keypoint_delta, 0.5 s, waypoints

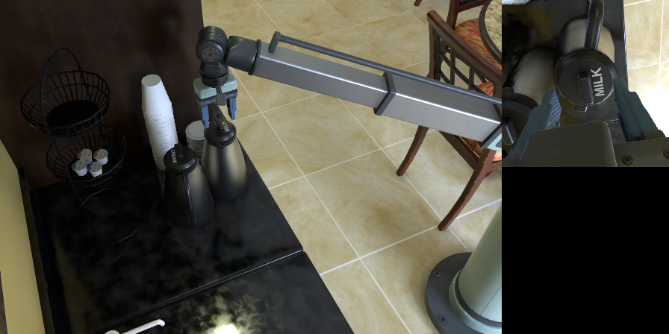R -102 879 950, 0 100 0, 92 0 39, 62. Camera 1142, -2 75 66, 100 2 0

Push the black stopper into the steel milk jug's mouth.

R500447500471501487530501512
